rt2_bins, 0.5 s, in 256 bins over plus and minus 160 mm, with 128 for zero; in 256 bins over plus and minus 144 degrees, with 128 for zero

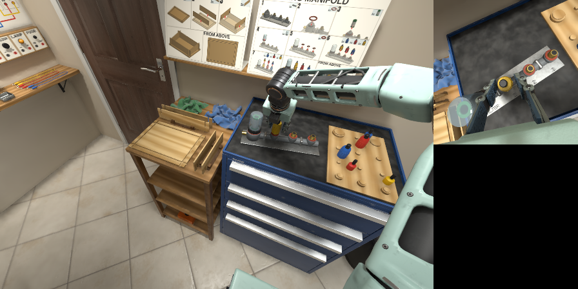R 641 176 93, 46 -7 -88, -15 -99 0, 47. Base. Camera -7 168 606, 63 28 -72, 40 -92 0

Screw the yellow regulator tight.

0 129 128 130 131 145 123 168 128 128 128
